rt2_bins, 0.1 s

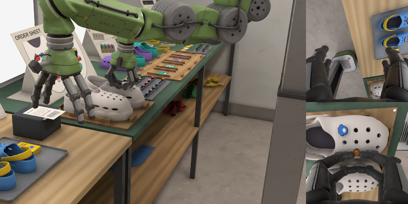R 505 9 78, 12 -2 -99, -99 0 -12, 8, tips 18 -12 129, 18 12 129, -18 6 128, -18 -6 128. L 413 594 227, 0 -1 -100, 97 -26 0, 126, tips 18 74 147, 18 -74 147, -18 -74 147, -18 74 147. Base. Camera -87 1448 626, 28 -89 -36, -95 -32 4

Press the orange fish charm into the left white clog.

0 128 128 128 128 128 128 255 128 128 128 128 128 128 128 128 128 128 128 128 128 128 128 128 128 128 0 128 128 128 128 128 128 128 128 128 128 128 128 128 128 128
